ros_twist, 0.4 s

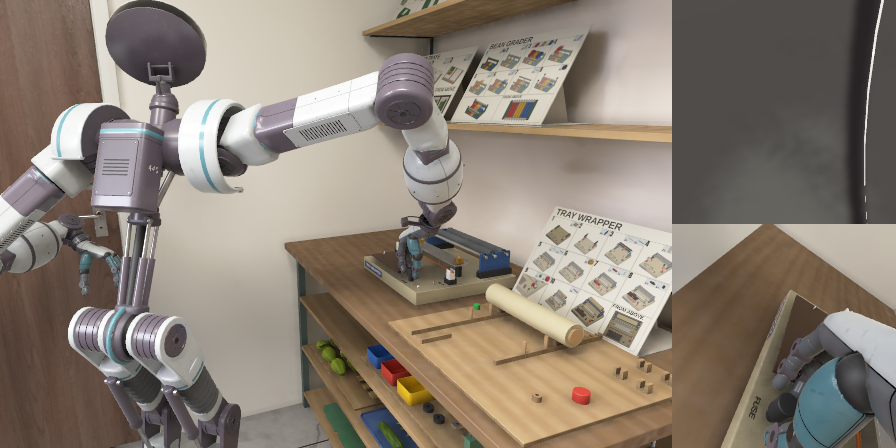R 367 -633 902, 0 0 -100, 84 54 0, 38, tips 21 29 153, 33 87 155, 8 87 154. L 154 340 844, -36 -28 -89, -25 95 -19, 93, tips 21 -1 153, 30 -115 154, 6 -115 154. Base. Camera -1045 -809 1397, 93 27 -24, 28 -96 -2

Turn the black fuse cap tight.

right_twist: {linear: {x: 0.024, y: 0.035, z: 0.015}, angular: {x: 0.00, y: 0.00, z: 0.00}}
right_gripper: {position: 0.037}
right_thumb: {thumb_x: 0.000, thumb_y: 0.000, thumb_z: 0.000}
right_index: {index_x: 0.000, index_y: 0.000, index_z: 0.000}
right_middle: {middle_x: 0.000, middle_y: 0.000, middle_z: 0.000}
left_twist: {linear: {x: 0.000, y: 0.000, z: 0.000}, angular: {x: 0.00, y: 0.00, z: 0.00}}
left_gripper: {position: 0.093}
left_thumb: {thumb_x: 0.000, thumb_y: 0.000, thumb_z: 0.000}
left_index: {index_x: 0.000, index_y: 0.000, index_z: 0.000}
left_middle: {middle_x: 0.000, middle_y: 0.000, middle_z: 0.000}
cmd_vel: {linear: {x: 0.000, y: 0.000}, angular: {z: 0.000}}
